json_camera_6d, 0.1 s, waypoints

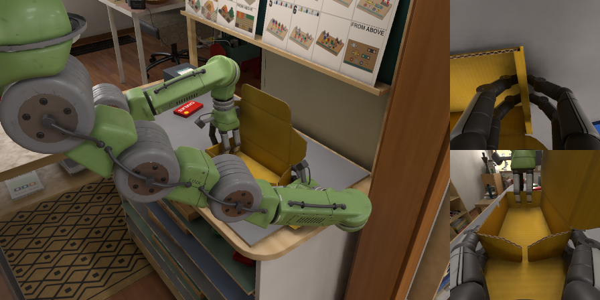R 122 86 1072, -60 -18 78, 78 -37 51, 126, tips 18 -75 145, 18 74 146, -18 71 147, -18 -72 146. L 0 2 1202, 3 82 57, -52 -47 71, 4, tips 19 8 145, 18 -12 146, -18 -7 145, -18 13 144. Base. Camera 718, -2 -83 -56
{"right": {"position": [0.122, 0.086, 1.072], "rotation": [-0.196, -0.912, -0.361, 0.778, -0.369, 0.509], "gripper": 0.126, "thumb": [0.018, -0.075, 0.145], "index": [0.018, 0.074, 0.146], "middle": [-0.018, 0.071, 0.147], "ring": [-0.018, -0.072, 0.146]}, "left": {"position": [0.000, 0.002, 1.202], "rotation": [-0.854, 0.314, -0.415, -0.520, -0.473, 0.711], "gripper": 0.004, "thumb": [0.019, 0.008, 0.145], "index": [0.018, -0.012, 0.146], "middle": [-0.018, -0.007, 0.145], "ring": [-0.018, 0.013, 0.144]}, "base": [0.000, 0.000, 0.000]}

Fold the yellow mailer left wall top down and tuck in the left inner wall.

{"right": {"position": [0.115, 0.089, 1.070], "rotation": [-0.188, -0.915, -0.357, 0.794, -0.355, 0.494], "gripper": 0.116, "thumb": [0.018, -0.067, 0.148], "index": [0.018, 0.063, 0.149], "middle": [-0.018, 0.053, 0.152], "ring": [-0.018, -0.052, 0.152]}, "left": {"position": [-0.001, 0.005, 1.204], "rotation": [-0.872, 0.294, -0.391, -0.488, -0.484, 0.726], "gripper": 0.000, "thumb": [0.018, -0.002, 0.140], "index": [0.018, 0.011, 0.136], "middle": [-0.018, 0.010, 0.136], "ring": [-0.018, -0.006, 0.137]}, "base": [0.000, 0.000, 0.000]}
